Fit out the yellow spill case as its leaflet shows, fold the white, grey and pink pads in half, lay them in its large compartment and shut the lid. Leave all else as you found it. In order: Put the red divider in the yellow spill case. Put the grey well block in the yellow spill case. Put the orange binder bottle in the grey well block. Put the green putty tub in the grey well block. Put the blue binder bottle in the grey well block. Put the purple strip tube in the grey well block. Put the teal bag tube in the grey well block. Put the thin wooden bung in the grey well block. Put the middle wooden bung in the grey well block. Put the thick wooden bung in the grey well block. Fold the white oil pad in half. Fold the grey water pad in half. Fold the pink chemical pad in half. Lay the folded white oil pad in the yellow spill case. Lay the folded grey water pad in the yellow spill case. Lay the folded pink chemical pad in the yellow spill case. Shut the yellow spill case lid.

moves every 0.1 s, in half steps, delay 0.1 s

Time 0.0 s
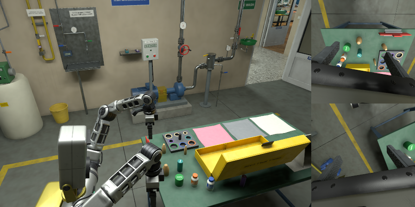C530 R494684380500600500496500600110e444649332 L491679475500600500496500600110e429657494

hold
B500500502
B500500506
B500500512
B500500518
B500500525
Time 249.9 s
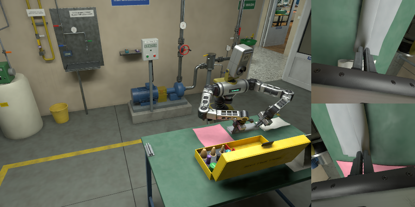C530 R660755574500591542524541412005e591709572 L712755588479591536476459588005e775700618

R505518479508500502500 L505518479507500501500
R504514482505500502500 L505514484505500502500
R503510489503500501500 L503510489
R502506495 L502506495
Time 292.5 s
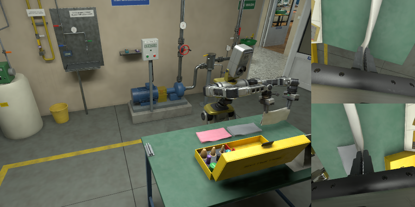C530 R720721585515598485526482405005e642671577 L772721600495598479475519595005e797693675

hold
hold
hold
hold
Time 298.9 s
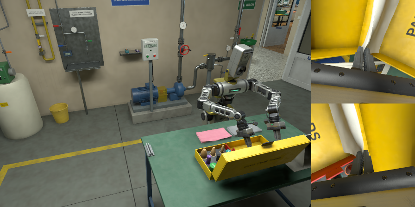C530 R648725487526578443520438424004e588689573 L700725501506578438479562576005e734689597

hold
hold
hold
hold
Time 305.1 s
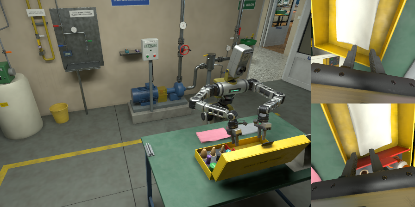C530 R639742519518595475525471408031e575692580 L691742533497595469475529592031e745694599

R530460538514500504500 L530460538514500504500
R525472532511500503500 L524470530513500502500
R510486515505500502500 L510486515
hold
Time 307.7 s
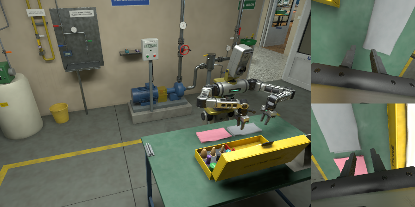C530 R662739562509599508526505404036e587686574 L714739576488599502474495596036e776695618

R504550523508500502500 L504552523510502501500
R502556508507500501500 L503556510
R501548502 L501546502504500503500
R498532501503500501500 L498532501503500501500
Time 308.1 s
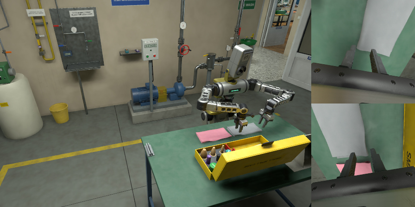C530 R663750567508599513526511404036e588691573 L715750581487599508475489596036e779700621

R500516500 L500516500
hold
hold
hold
R498504501 L500506500
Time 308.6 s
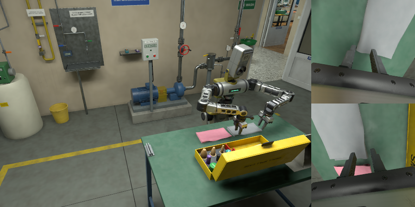C530 R663753567507599514526512404036e588694573 L715753581487599508475488596036e778702621

R496512502 L499512498
R496520502 L498520501
R496524502e500506500 L498524501
R496524505e498502501 L498526501502498499500
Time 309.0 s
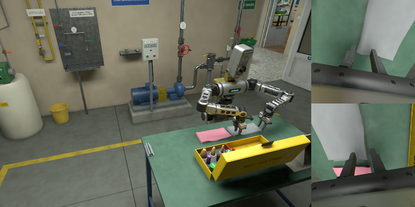C530 R662756567507599514526512404036e588695573 L714756581487599508475488596036e778704621

R496524505 L497524499
R496520502 L498520501
R498514501 L498514501
L500508500
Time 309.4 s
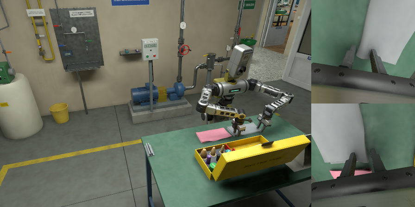C530 R661760568507599514526512404036e587696573 L714760581487599509474488596036e778706621

hold
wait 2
R500500500 L500500500
R500502500 L500504500
L498506501
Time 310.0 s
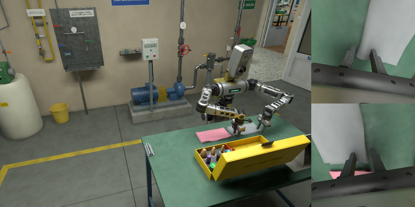C530 R661761568507599514526512404036e587696573 L714761581487599509474488596036e778706621

L498506501
R500500500501500502493 L498504501500500500493
hold
L500502500
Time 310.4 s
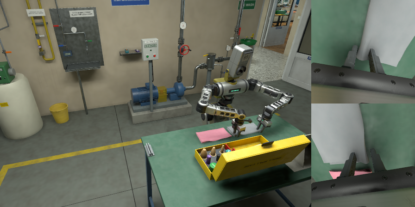C530 R661761568507599514526512404036e587696573 L714762581487599509474488596029e778707621

hold
L500504500
hold
L500504500
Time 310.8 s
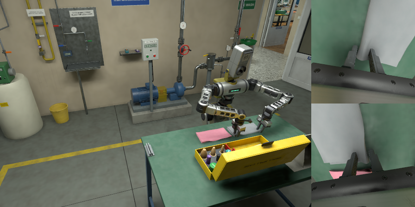C530 R661761568506599514526512404029e588696573 L714762581487599509474488596029e778707621

R500502500 L500504500
L500506500
R500502500
R500502500
hold
R500502500
R500504500
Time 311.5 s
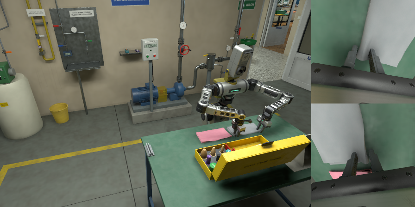C530 R661761568507599514526512404029e588697573 L714763581487599509474488596029e778707621

R500504500500500500493 L500504500500500500490
L500506500500500500490
hold
hold
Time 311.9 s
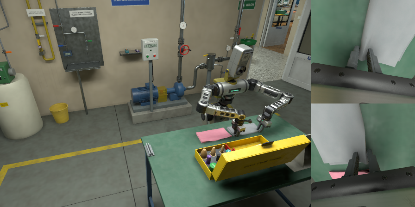C530 R661762568507599514526512404022e588697573 L714762581487599509474487596021e778707621

R502502499
R502504499 L500504500
R500504500500500500490 L500504500498500501492
R500502500499500498490
R500504500 L500506500
hold
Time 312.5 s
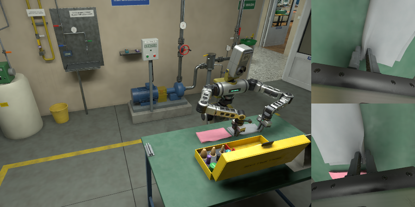C530 R661762568507599514526512404013e587697573 L714762581486599509474488596015e778707621

R500504500502500499495 L501508502502500499492
L501506502502500499492
hold
hold
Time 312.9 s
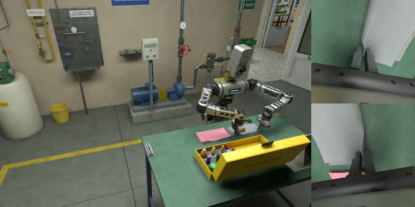C530 R661762568508599514526512404009e587697573 L713762581487599509474488596010e778707621

L501508502500500500495
R500506500 L501506502
hold
hold
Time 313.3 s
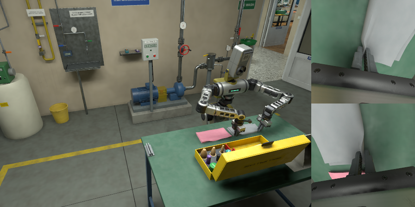C530 R661762568508599515526512404009e587697573 L713762581486599509474488596007e778707621

L502508499
hold
R500504500 L502506499
hold
hold
hold
R500506500 L504506498
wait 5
L502508499
R500504500
hold
R500506500 L504506498
hold
hold
hold
R500504500
L502508499
hold
R500506500
hold
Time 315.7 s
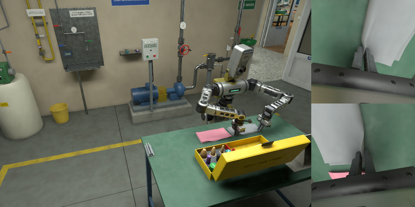C530 R661762568508599515526512404009e587697573 L713761581486599509474488596007e778707621

L504506498
hold
hold
L502508499
hold
hold
R500504500 L504506498
hold
hold
R500506500
hold
hold
L502508499
R500504500
hold
L504506498
hold
hold
R500506500
hold
hold
R500504500
hold
L502508499
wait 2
L500500500500500500500
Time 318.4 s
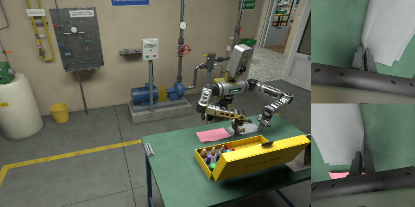C530 R661762568508599515526512404009e587697573 L713762581486599509474488596007e778707621

hold
L501504497
hold
hold
